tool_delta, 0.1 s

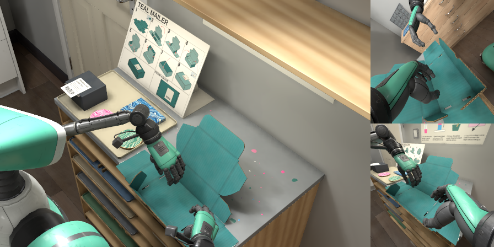R 12 1165 780, -40 78 49, 51 -25 82, 62, tips 15 8 125, 21 86 125, 4 86 126, -12 86 122, -27 88 109. L -55 1180 964, 10 99 8, -64 0 77, 36, tips 15 -21 124, 21 -73 126, 4 -72 125, -12 -73 122, -28 -75 109. Base. Camera 2083, 0 70 71, 100 -1 0

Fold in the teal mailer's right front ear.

R497489502494509518500t500500500i500500501r500500500l500500501 L502495534500505500501t500500500m500500500l500500500 B500500500
